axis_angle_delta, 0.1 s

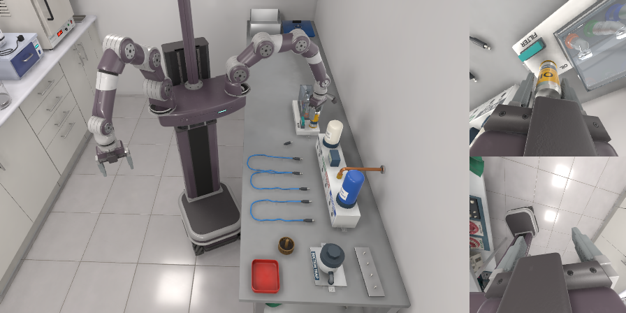R 318 -436 280, 0 0 -100, 0 -100 0, 94. L 150 621 113, 0 0 -100, -38 93 0, 54. Base. Camera 1282 -315 1197, -66 26 -71, 38 93 -1

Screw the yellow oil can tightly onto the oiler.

right position: 0.0 0.0 0.0
left position: -0.1 0.0 -0.1; rotation: 0.00 0.02 1.00 28.0
